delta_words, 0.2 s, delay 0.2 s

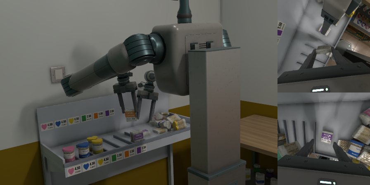R 4 523 1914, -21 96 -16, 82 26 50, 84. L -76 448 1815, 13 99 9, 94 -9 -32, 65. Base. Camera 630, -1 19 98, 100 5 0

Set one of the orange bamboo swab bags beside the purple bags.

R left 3 down 16 near 8 tipaway 9 cw 1 tipright 12 L left 22 down 12 near 66 tipnear 7 ccw 34 tipleft 2 close 2 B500500500
